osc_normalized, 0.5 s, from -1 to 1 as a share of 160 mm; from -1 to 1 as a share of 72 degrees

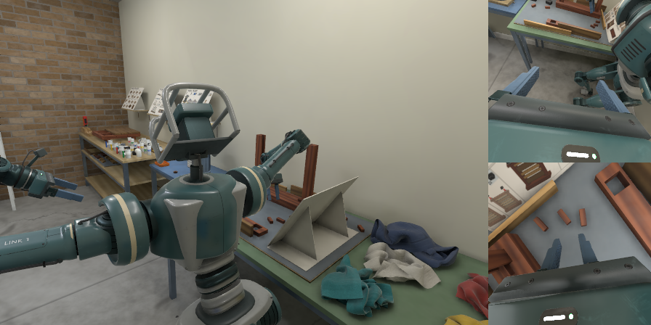R 191 -551 106, -45 21 -87, 43 90 -1, 34. L 362 258 281, -3 -86 -51, -100 4 0, 110. Base. Camera -595 389 620, 71 -65 -26, -67 -74 3

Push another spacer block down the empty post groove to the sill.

[-0.111, 0.266, -0.290, 0.002, -0.002, -0.033, 0.39, 0.000, 0.000, 0.000, 0.000, 0.000, 0.000, -1.00, 0.000, 0.000, 0.000]
